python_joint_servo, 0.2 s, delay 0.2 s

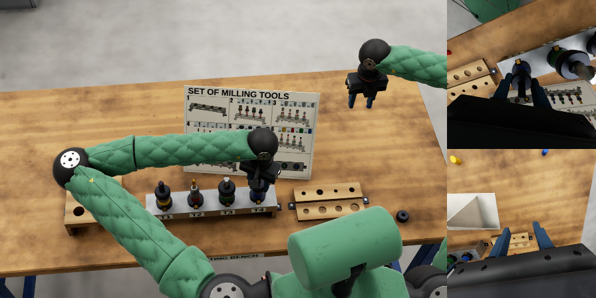R joints 123 45 -116 110 -69 81 53, 721 -204 1053, 0 0 -100, 8 -100 0, 47. L joints 94 48 -87 137 -85 92 -121, 509 122 949, 0 0 -100, 51 86 0, 40. Torso joints 567. Base. Camera -387 272 2426, 57 -3 -82, -5 -100 0
right.servo_j([2.155, 0.794, -2.024, 1.920, -1.209, 1.419, 0.927])
right.gripper.move(0.047)
left.servo_j([1.633, 0.841, -1.525, 2.399, -1.484, 1.603, -2.120])
left.gripper.move(0.040)
torso.move(0.567)
base.move(0.000, 0.000, 0.000)

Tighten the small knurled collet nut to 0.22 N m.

left.servo_j([1.614, 0.840, -1.505, 2.399, -1.487, 1.615, -2.881])
left.gripper.move(0.055)
torso.move(0.566)
